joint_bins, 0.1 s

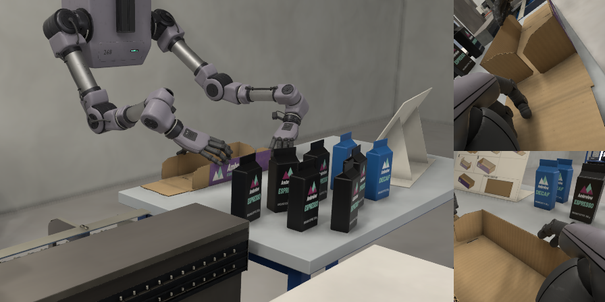R joints 25 -6 89 35 -82 -6, 585 -72 866, -16 53 -83, 92 39 7, 96, tips 15 -38 106, 29 132 105, 5 134 105, -19 133 102, -45 125 82. L joints 43 13 52 53 -89 -80, 618 272 804, 4 -11 -99, -28 95 -12, 33, tips 15 -13 111, 24 -80 112, 5 -43 74, -11 -40 67, -27 -38 60. Torso joints 426. Base. Camera 1880 -1417 1354, -65 72 -24, 74 67 3

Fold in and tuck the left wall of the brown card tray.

128 128 128 128 128 128 255 127 129 127 128 128 128 128 128 128 128 128 128 128 128 128 128 130 128 137 128 128 86 128 128 128 128 128 128 128 128 128 128 128 128 128 128 128 128 128 128 128
